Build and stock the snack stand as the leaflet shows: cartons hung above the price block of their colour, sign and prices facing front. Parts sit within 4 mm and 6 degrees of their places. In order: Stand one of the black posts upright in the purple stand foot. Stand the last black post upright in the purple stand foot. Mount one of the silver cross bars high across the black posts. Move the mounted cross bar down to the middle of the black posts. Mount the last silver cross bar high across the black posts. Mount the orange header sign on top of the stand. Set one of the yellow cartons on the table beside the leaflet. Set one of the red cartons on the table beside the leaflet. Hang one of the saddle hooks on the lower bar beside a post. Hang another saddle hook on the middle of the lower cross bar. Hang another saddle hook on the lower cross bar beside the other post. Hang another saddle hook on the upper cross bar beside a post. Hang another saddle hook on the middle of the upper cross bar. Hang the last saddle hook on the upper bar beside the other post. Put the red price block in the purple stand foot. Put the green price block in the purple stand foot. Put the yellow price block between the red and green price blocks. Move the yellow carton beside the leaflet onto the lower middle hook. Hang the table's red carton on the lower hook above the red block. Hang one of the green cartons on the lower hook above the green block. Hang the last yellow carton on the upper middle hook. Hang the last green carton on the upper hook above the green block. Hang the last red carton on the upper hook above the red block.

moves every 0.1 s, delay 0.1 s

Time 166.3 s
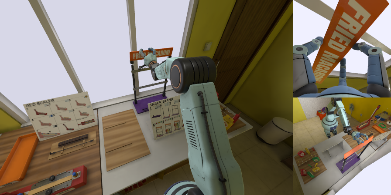C541 R498570455468481593506402482071t500441646i527521645m470521646e532541321

hold
Rm502490498
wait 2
R501503499500499499500
R502505499
R502506499501498499500
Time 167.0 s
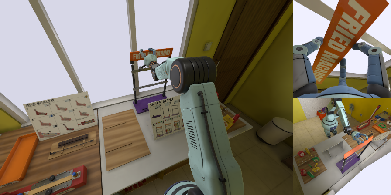C541 R498571455467482593506402483071t500441646i527521645m470521646e532542322

R501505499
R501503500
hold
hold
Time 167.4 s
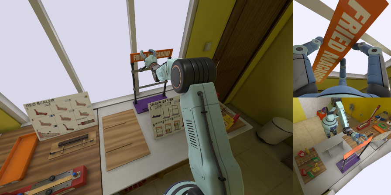C541 R499573455466481592506402482071t500441646i527521645m470521646e533542322

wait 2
R500501500
R500502500500499499500
R500503500
R500504500
R500503501
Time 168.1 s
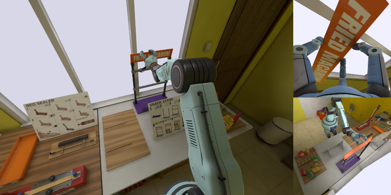C541 R499574455465481592505402482071t500441646i527521645m470521646e533543323

R499501502
R499500503
R498501504
R498501504497500499500
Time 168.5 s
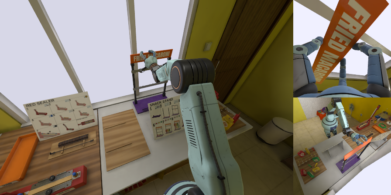C541 R498575456465481592505402482071t500441646i527521645m470521646e533544323

R498501504494500498500
R499500504493500497500
R499501504493501496500
R499501502495501497500
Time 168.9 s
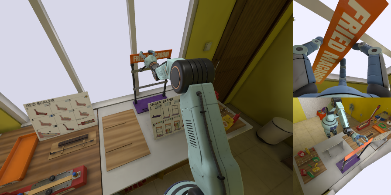C541 R497576458464489593503401489071t500441646i527521645m470521646e533543323

R499501500498500499500
R500500500
hold
Rm501490499
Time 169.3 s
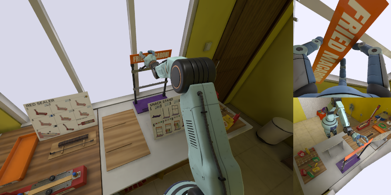C541 R497576458464494593501400494071t500441646i527521645m470521646e533542322

hold
R500500500
R500502501498500499500
R500504503496500498500
R499504503496500498500
R499505501497500499500
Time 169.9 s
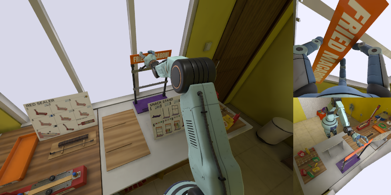C541 R497577459464498593499400497071t500441646i527521645m469520646e533543323

R500504500
R500503500
hold
hold
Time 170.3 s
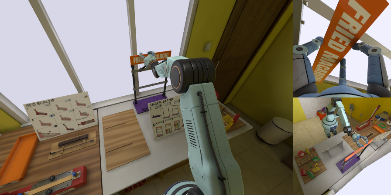C541 R497579459464499593499400499071t500441646i527521645m469521646e533543323

Rt500511500i497494499m501496499
Rt500499500i500499500m501500500
Rt500498500i502501500m498501500
Rt500496500i504501500m496501500
Rt500491500i516506500m484507500
Rt500481500i535516500m467515499
Rt500488500i536515499
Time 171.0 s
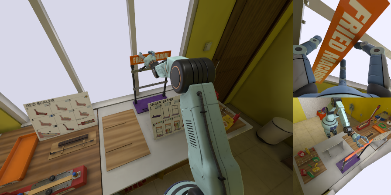C541 R497579459464500593499400499090t500433646i537526646m460526647e533543323

Rt500497500i519507499m484507499
Rt500507500i504500500m497501500
Ri497498501
Rt500504500
Ri499499500
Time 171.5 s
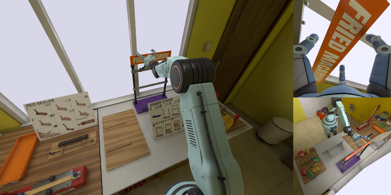C541 R497579459464500593499400499126t500429647i562536647m439536646e533543323

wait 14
R500500499
R501500497
R503500494
R505500489
R506499484
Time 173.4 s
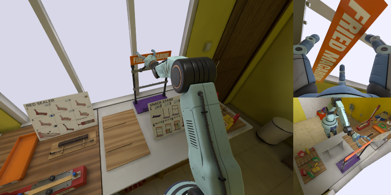C541 R497579458464500593499400499124t500430647i561535647m439535647e533542322

R507499480
R509500477
R510501473
R509500476
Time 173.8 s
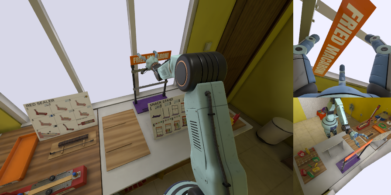C541 R501579450465500594499400499124t500430647i561535647m439535647e535536316

R506499484
R503500492
hold
hold
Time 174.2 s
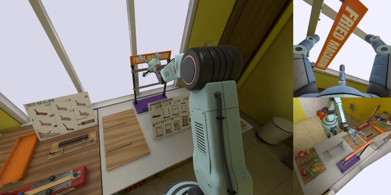C541 R504579442464500593499400499124t500430647i561535647m439535647e536531311

R500500500
hold
B500499500
B500494500
B500488500
B500482500
